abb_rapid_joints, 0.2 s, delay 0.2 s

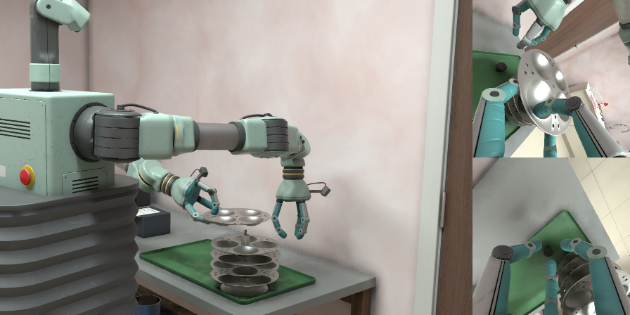R joints 88 26 -104 52 -117 102 -14, 624 -282 123, -9 -11 -99, -98 -14 10, 36, tips 0 -26 146, 22 13 146, -23 13 147. L joints 78 23 -107 107 -17 -12 -84, 469 -151 201, 21 -94 -27, 2 -28 96, 52, tips 0 -20 122, 34 -25 147, -33 -23 146. Torso joints 431. Base. Camera -832 -1182 594, 79 60 -15, 61 -79 2
T_ROB_R: MoveAbsJ [88.1,25.6,-103.8,52.2,-117.3,102.0,-13.5], vmax, fine, tool0;
T_ROB_R: g_MoveTo 36.0;
T_ROB_R: Set_thumb [0.0,-25.9,146.5];
T_ROB_R: Set_index [22.3,13.1,146.4];
T_ROB_R: Set_middle [-22.7,13.3,146.7];
T_ROB_L: MoveAbsJ [78.1,23.2,-106.6,107.3,-16.8,-12.1,-84.2], vmax, fine, tool0;
T_ROB_L: g_MoveTo 52.4;
T_ROB_L: Set_thumb [0.0,-19.8,121.8];
T_ROB_L: Set_index [34.4,-24.8,146.6];
T_ROB_L: Set_middle [-33.4,-22.8,145.8];
Set_torso [431.0];
Set_base [0.0,0.0,0.0];

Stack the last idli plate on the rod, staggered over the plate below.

T_ROB_R: MoveAbsJ [88.1,25.6,-103.8,52.2,-117.3,101.9,-13.4], vmax, fine, tool0;
T_ROB_R: g_MoveTo 36.2;
T_ROB_R: Set_thumb [0.0,-26.0,146.5];
T_ROB_R: Set_index [23.4,12.6,146.2];
T_ROB_R: Set_middle [-23.0,13.1,146.5];
T_ROB_L: MoveAbsJ [75.9,16.4,-107.4,105.8,-13.7,-18.8,-84.3], vmax, fine, tool0;
T_ROB_L: g_MoveTo 48.3;
T_ROB_L: Set_thumb [0.0,-24.9,115.4];
T_ROB_L: Set_index [32.2,-16.7,146.0];
T_ROB_L: Set_middle [-31.5,-16.7,145.4];
Set_base [0.0,-0.1,0.0];
